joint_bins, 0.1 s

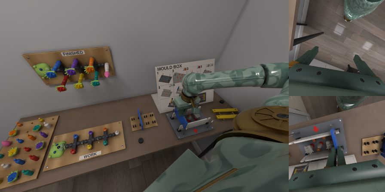R joints 64 95 -81 131 100 -84 83, 294 -412 111, 0 -1 -100, 35 94 -1, 5. L joints 14 117 -46 135 98 -51 130, 252 436 130, 1 -2 -100, -99 13 -2, 110. Torso joints 341. Base. Head -36 44. Camera 131 -48 581, 58 -42 -70, -59 -81 0

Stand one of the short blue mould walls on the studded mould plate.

125 126 125 126 122 133 127 0 128 128 128 128 128 128 128 255 128 128 128 128 128 128
